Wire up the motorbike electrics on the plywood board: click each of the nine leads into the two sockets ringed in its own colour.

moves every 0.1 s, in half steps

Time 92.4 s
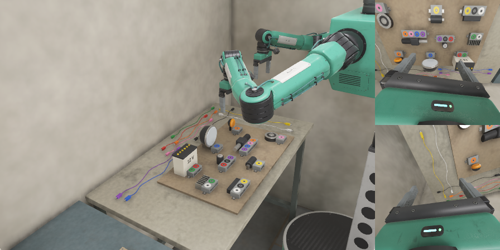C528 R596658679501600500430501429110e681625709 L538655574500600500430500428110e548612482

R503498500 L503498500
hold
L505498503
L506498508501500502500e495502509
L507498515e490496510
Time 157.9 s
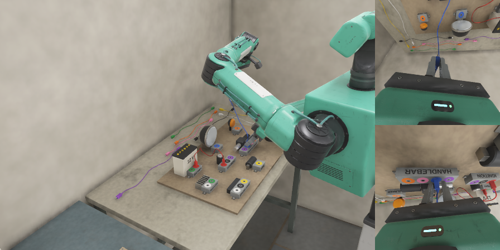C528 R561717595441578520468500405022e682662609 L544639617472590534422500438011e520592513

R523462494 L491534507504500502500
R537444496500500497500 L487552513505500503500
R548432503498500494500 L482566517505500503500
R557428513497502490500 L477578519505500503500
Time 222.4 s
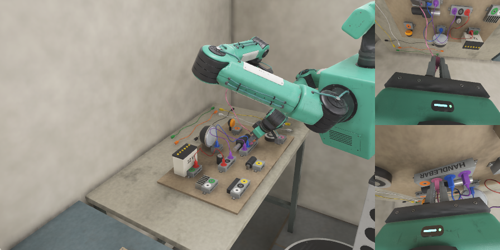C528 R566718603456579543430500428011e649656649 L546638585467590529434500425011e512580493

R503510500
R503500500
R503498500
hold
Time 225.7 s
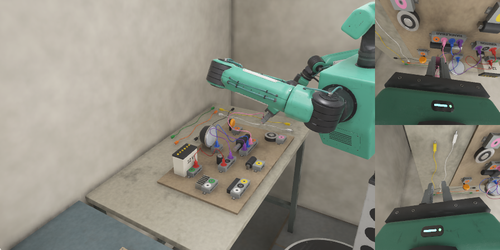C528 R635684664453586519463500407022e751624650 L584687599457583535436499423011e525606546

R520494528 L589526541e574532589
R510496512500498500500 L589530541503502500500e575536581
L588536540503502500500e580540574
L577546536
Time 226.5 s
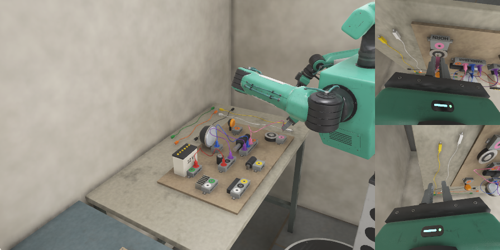C528 R637684667453587518464500407022e754624649 L611707612456582536436499424011e553624571

L502528499
L500514497
hold
hold
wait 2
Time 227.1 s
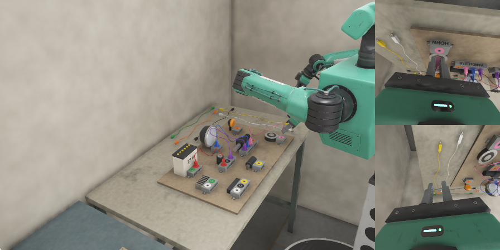C528 R637684667453587518464500407022e754624649 L611710612456582536435499424011e554626572

hold
hold
R499498496 L496498495
R498498494
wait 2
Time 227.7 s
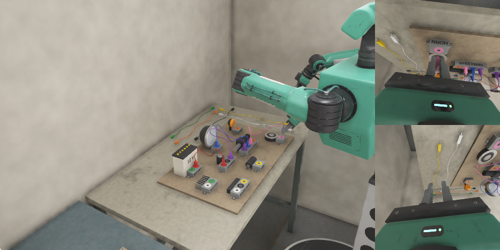C528 R636684667453587518464500407022e754624649 L611710612456582537435499424011e554626571

hold
L501510494502500499500
L499522493
L492524499
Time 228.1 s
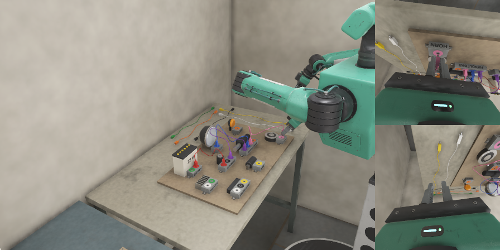C528 R636684667453587518464500407022e754624649 L611713611457582537435500424011e554628571

L486522508
L491518505
L498514497
L499512498
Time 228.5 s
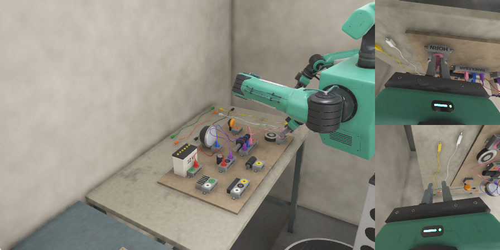C528 R637684667453587518464500407022e754624649 L610716612456582537435500424011e553630571

hold
hold
hold
L500514497e504504502
L500524497
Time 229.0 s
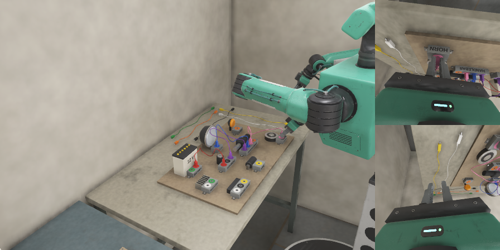C528 R636684667453587518464500407022e753624649 L610717612456582537436500424011e554630571

L500522497
hold
L500522497
hold
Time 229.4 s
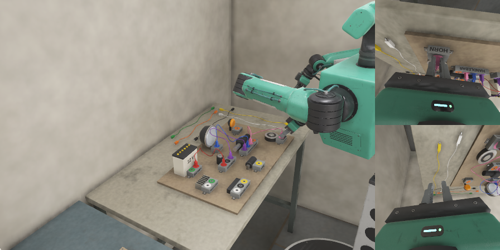C528 R636684667453587518464500407022e753623649 L610717612455581538436501423011e555630572

L500520497
L500510497
L500498497
L500496497
hold
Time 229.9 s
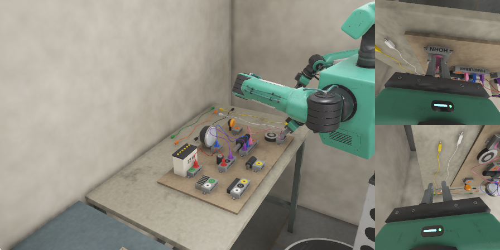C528 R636684667453587518464500407022e753624649 L610717612456582537435500424011e554630571

L500496497
hold
L500496497501500502511
hold
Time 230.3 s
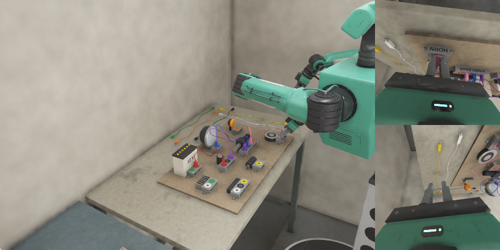C528 R636684667453587518464500407022e754623649 L610717612456582537435500424011e554630571

hold
hold
hold
hold
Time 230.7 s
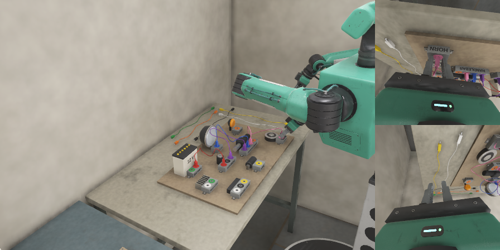C528 R636684667453587518464500407022e753623649 L610717613456582537435500424022e554630571

hold
hold
L502496496
L508478491
L516456485500500497500e498472501
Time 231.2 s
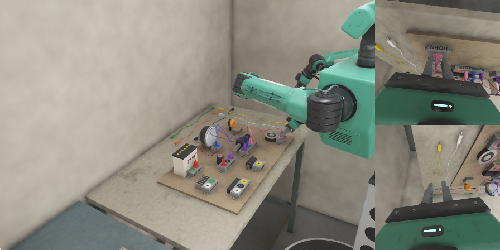C528 R636684667453587518464500407022e753623649 L610715612456582537435500424022e554629571

L519432479496500495500
L519416479494500492500
L516412485491500489500
L508420491490500488500e473460483
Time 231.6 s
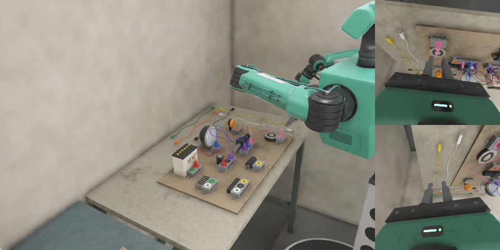C528 R636684667453587518464500407022e753623649 L615697608462586533435501424022e551621570

L503442495491500489500e478468485
L500462497494500492500
L500482497
L499492498
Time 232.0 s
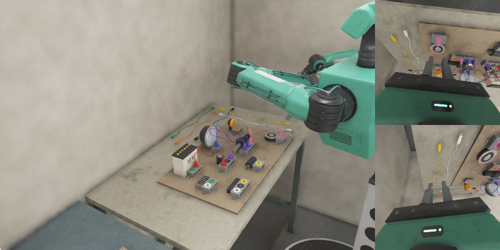C528 R636684667453587518464500407022e753623649 L615690608466589529435500424022e547616567

L500498497500500500500
hold
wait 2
B507501499
B519503498
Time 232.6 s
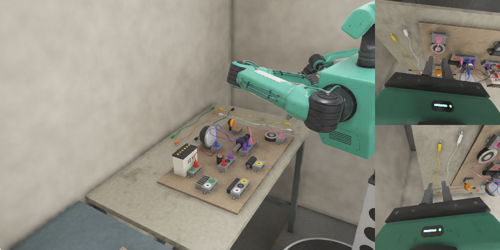C528 R636684667453586518464500407022e753623649 L615689608466589529435500424022e547616568

B532506497
B541508496
B548509495
B551510495
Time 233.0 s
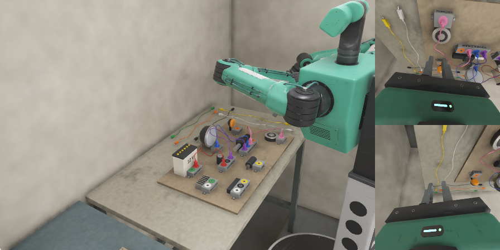C528 R624684678454587518463500407022e741623659 L602690620467590529434501425022e534616579

B550510495
B543508496
B534506497
B522504498
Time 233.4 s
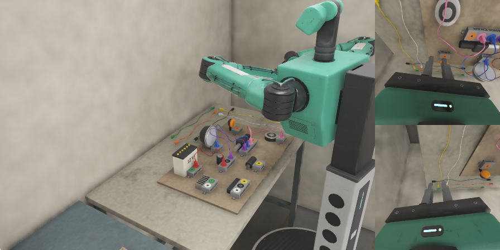C528 R610684692454587519462500408022e728623669 L587690633467590530433500425022e520616593

B509502499
hold
hold
hold
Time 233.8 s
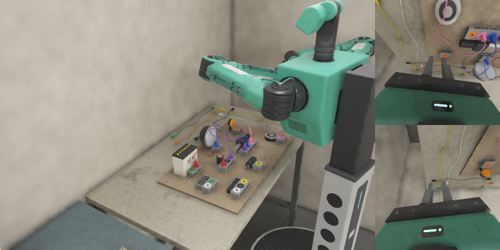C528 R611683691453586519462500408022e727623670 L587689633467589530433500426022e519616595

hold
hold
hold
hold
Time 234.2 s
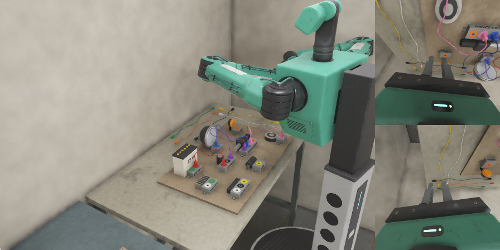C528 R610684692454587519462500408022e726623671 L586690634467590530433500425022e518616595

hold
hold
R512492496499504496500 L506498501495500494500
R527486496497510490500 L511496504490498488500
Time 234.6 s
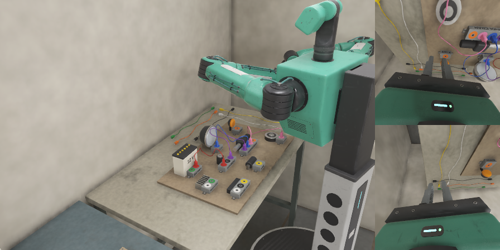C528 R612683691456588519460500408022e727623670 L588690634470591528433501425022e518616595

R542480495493516485500 L519494505485496481500
R551476493491518482500 L525496508480496478500
R558472492489520480500 L527494512479496473500
R559470494489522480500 L529494510479496473500
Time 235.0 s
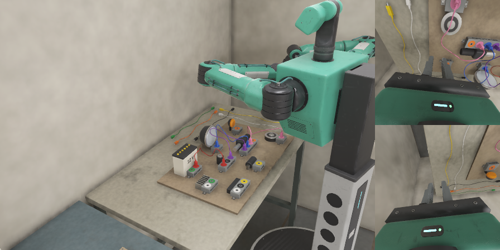C528 R623678690470594518448499415022e730622668 L593689637485598513436500423022e516622594

R561470493488524479500 L529494510478496472500
R558472492488522479500 L529494510478496472500
R553476493489518483500 L527494512479496471500
R545478495490516488500 L529494510479496471500e507532502
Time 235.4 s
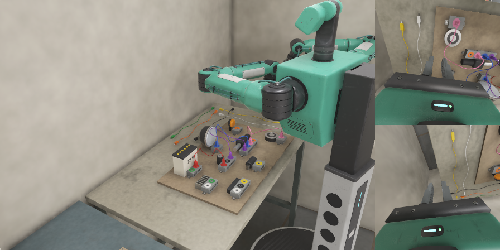C528 R635673689485598513435500424022e733622665 L599688639506600495438500421022e516629594

R532482495491512489500 L529494510479496471500
R521488494494508492500 L530492512480496472500
R509494495 L530494512479496471500
L529494510479496471528
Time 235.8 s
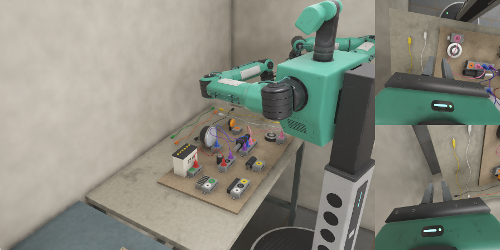C528 R638671689490599510432500427022e735621664 L605687642527594480441500420022e519637594

L529492510481496469500
L529492510482496471500
L529494510482496471500
L530496509481496469500
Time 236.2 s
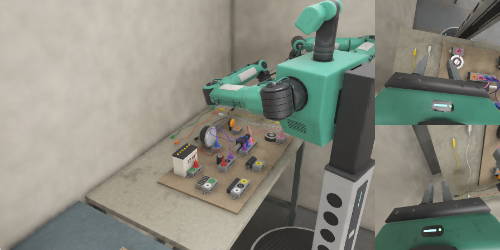C528 R638671689490599510432500427022e734621664 L612685645547582468443500418050e522646594

L530504509481496469500
L532518511482496471500
R500498497 L533542507482496471500
L535564503484496474500
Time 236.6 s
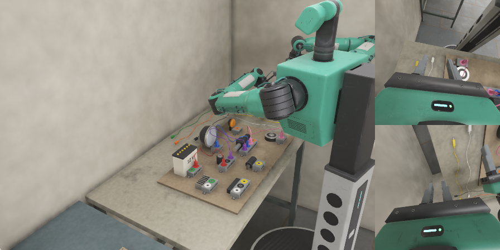C528 R638671689490599510432500427022e735621664 L618690647562567459445500417050e529658594

L530582499488496482500e541558493
L525590496493498488500e538548493
L515586493
L511574491
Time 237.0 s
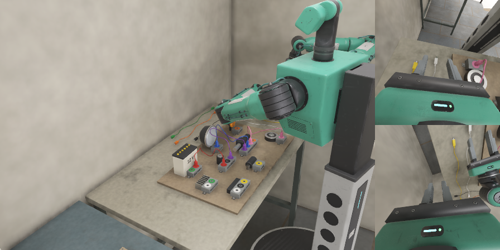C528 R638671689490599510432500427022e735621664 L623711647569557456446500416050e537669592

L508552494
L503534495
L500516497
L500504497
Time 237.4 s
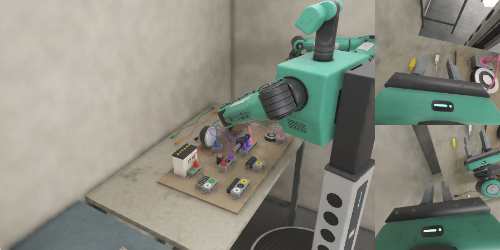C528 R638671689490599510432500427022e734621664 L624718646569557456446500416050e540673591

hold
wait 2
L507504492500500500470
L514510486500502500500
L519518482500504500500
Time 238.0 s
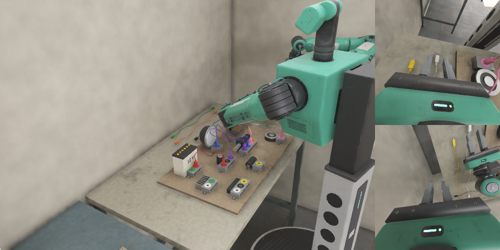C528 R638671689490599510432500427022e735621664 L626719645569557456446500416020e540674590

L522524483500504500500
L519528485
L513528487500502500500
L505522493
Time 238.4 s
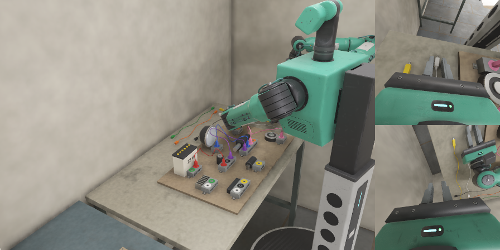C528 R639671689490599510432500427022e735621664 L629725642568557454444500417020e544677590

L502514496
L500506497
hold
hold
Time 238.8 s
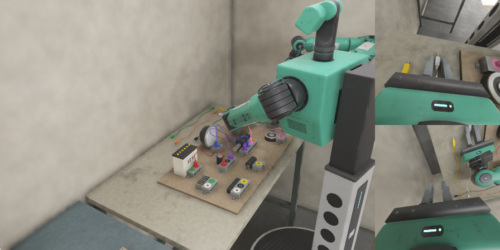C528 R638671689490599510432500427022e734621664 L630726642568557454444500417020e545678590

L500502497
L500500497500500500480
hold
hold
L499500496
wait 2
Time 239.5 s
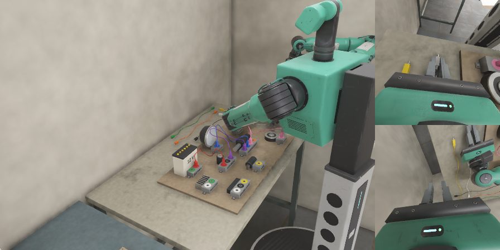C528 R638671689490599510432500427022e735621664 L630726642568557454444500417011e545678589

L493478501501500502500
L484454505502500503500e480472513
L470430517505502506500
L458420524507502512500
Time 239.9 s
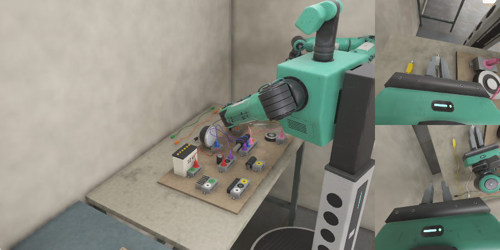C528 R638671689490599510432500427022e734621664 L626718645566560455443500418011e541673591

L450414527511504517500
L445416531513504520500
L439416533515504522500
L438418534516504523500e476418522
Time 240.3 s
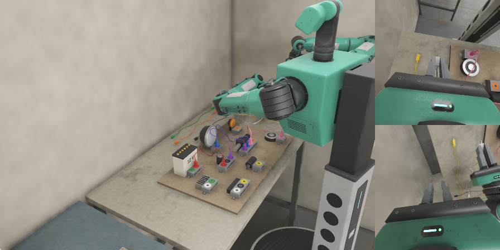C528 R638671689490599510432500427022e735621664 L615700652556572459441500419011e534658596

L438420534517504525500e479414519
L438420537520504525500e484412518
L436420538520504525500
L433418538518504526500
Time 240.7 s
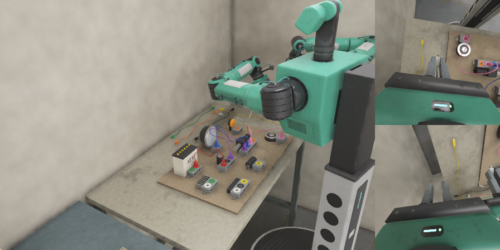C528 R638671689490599510432500427022e735622664 L603685660542585468439500421011e529639599

L435420537518506526500
L433420538520506525500
L433420538520504525500
R495498497 L432418537520504525500e503422500
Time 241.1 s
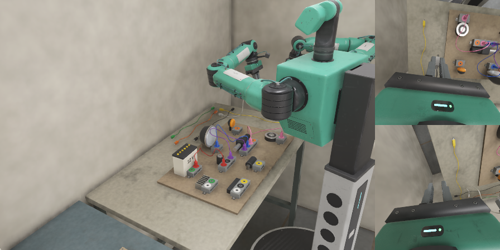C528 R638671689490599510432500427022e735622664 L587666670522596481436500423011e528623600

R477500493505502503500 L433418538521504527500e506422498
R454504491509502508500 L432416537521504527500e507428497
R428510486513504513500 L433416531522506524500e503436495
R408514484514504517500 L429414526520506522500e500440490
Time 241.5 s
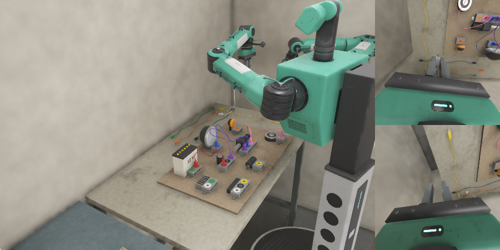C528 R629672688485598516430501428022e729621668 L573648679504600496433500426011e527607599

R397516483517504518500 L428414516518506519500e496442485
R394514482518506519500 L429414508517506518500e491446482
R393514481519506521500 L429412498515506516500e484448477
R393514481519504521500e410500544 L431412491513506513500e482452474
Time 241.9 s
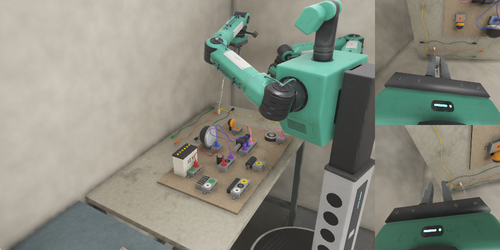C528 R607676686473592529427500431022e713621679 L558630682491599509430500429011e524595594

R394514480519504521500 L431414481510506512500e478456469
R393512481521506519500 L432416475509506511500e475460466
R394514482519506518500 L433416467508506507500e471464464
R394514482519504518500 L436418462507508505500e470464460
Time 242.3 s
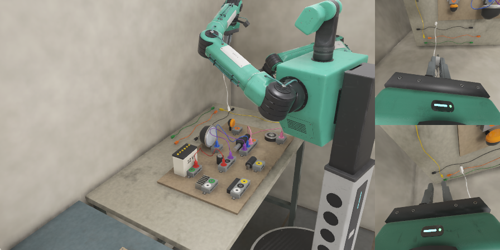C528 R584680683463582543425500434022e691623687 L543612678485597517427500432011e517586586

R395514484521504519500 L437420456504508505500
R397514483519506518500 L440424453502506503500
R408512484518506516500 L445432454501506502500
R422510486516504513500 L453442458501506502500
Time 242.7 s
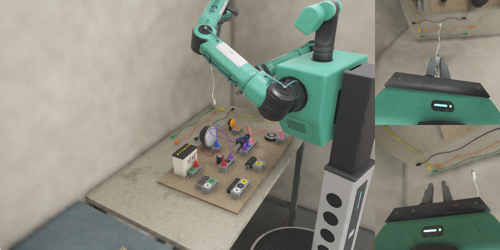C528 R564683680456572554423500437022e668629690 L531598670484597520424500436011e511579577

R446506490510502510500 L469456468
R464502493508502507500 L481470477500502500500e496482483
R485500497 L493484488e501482489
R496500498501500502500 L498494494
